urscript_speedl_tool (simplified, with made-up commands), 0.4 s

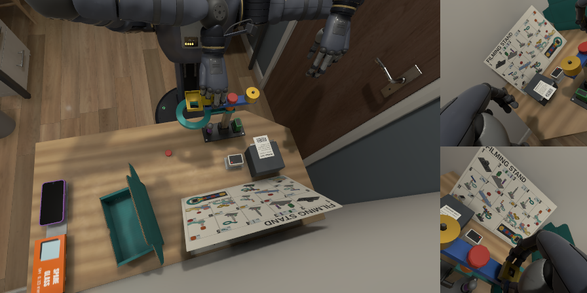R 50 525 365, -4 100 -4, 18 -3 -98, 23, tips 15 25 124, 23 63 125, 6 63 125, -10 43 56, -22 42 51. L 339 451 465, 0 100 0, 11 0 99, 56, tips 15 -11 124, 24 -82 126, 6 -82 125, -10 -40 66, -21 -39 60. Base. Camera 784, 11 92 36, 99 -12 0

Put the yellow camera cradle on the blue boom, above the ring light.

right: speedl(in_tool([0.000, -0.002, 0.024, 0.00, 0.00, -0.08]), a=5)
right: rq_move(233)
right: set_thumb([0.000, 0.000, 0.000])
right: set_index([0.000, 0.000, 0.000])
right: set_middle([0.000, 0.000, 0.000])
right: set_ring([0.000, 0.000, 0.000])
right: set_little([0.000, 0.000, 0.000])
left: speedl(in_tool([0.000, 0.000, 0.000, 0.00, 0.00, 0.00]), a=5)
left: rq_move(105)
left: set_thumb([0.000, 0.000, 0.000])
left: set_index([0.000, 0.000, 0.000])
left: set_middle([0.000, 0.000, 0.000])
left: set_ring([0.000, 0.000, 0.000])
left: set_little([0.000, 0.000, 0.000])
set_base([0.000, 0.000, 0.000])
